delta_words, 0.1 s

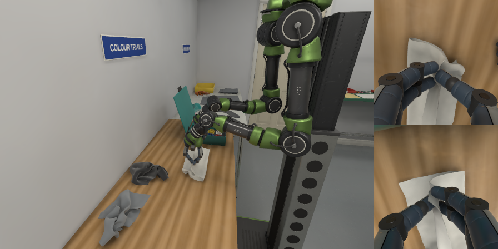R 83 535 1069, 0 100 0, 96 0 -27, 0, tips 0 -5 146, 12 2 147, -12 5 148. L 31 536 820, 1 100 0, -98 1 17, 0, tips 0 8 145, 12 -5 146, -12 -7 146. Base. Camera 1494, 0 38 92, 100 0 0

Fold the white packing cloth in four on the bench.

R left 22 down 23 away 5 tipaway 0t500524486i500483491m500480489 L left 23 down 23 away 5 tipaway 0t500480489i500516492m500515493 B500500500
